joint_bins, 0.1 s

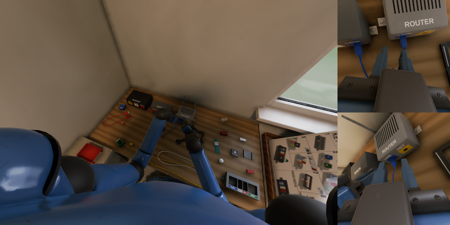R joints -30 -12 121 -22 -56 70, 501 -56 122, 83 11 -54, -28 -75 -60, 31. L joints -17 8 106 7 -82 -13, 556 39 87, 46 -28 -84, -52 -85 0, 26. Torso joints 672. Base. Camera 103 11 789, 58 9 -81, 15 -99 0

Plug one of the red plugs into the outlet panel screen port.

129 128 129 132 129 126 84 129 129 127 130 126 126 70 128 128 128 128
